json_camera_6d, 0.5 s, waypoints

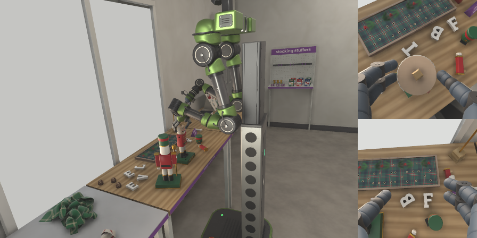R 31 -77 1771, -44 74 50, 45 -30 84, 82, tips 0 -50 145, 12 49 146, -12 49 146. L 15 63 1521, -13 69 71, 91 -20 37, 61, tips 0 39 145, 12 -39 147, -12 -39 147. Base. Camera 1597, -9 -95 -30
{"right": {"position": [0.031, -0.077, 1.771], "rotation": [-0.777, -0.598, 0.197, 0.447, -0.304, 0.841], "gripper": 0.082, "thumb": [0.000, -0.050, 0.145], "index": [0.012, 0.049, 0.146], "middle": [-0.012, 0.049, 0.146]}, "left": {"position": [0.015, 0.063, 1.521], "rotation": [-0.402, -0.690, 0.602, 0.906, -0.203, 0.372], "gripper": 0.061, "thumb": [0.000, 0.039, 0.145], "index": [0.012, -0.039, 0.147], "middle": [-0.012, -0.039, 0.147]}, "base": [0.000, 0.000, 0.000]}

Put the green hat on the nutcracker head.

{"right": {"position": [0.041, -0.062, 1.774], "rotation": [-0.847, -0.530, 0.047, 0.319, -0.436, 0.842], "gripper": 0.072, "thumb": [0.000, -0.045, 0.145], "index": [0.012, 0.045, 0.146], "middle": [-0.012, 0.045, 0.146]}, "left": {"position": [0.016, 0.045, 1.504], "rotation": [-0.423, -0.688, 0.590, 0.896, -0.217, 0.389], "gripper": 0.066, "thumb": [0.000, 0.042, 0.145], "index": [0.012, -0.040, 0.147], "middle": [-0.012, -0.041, 0.147]}, "base": [0.000, 0.000, 0.000]}
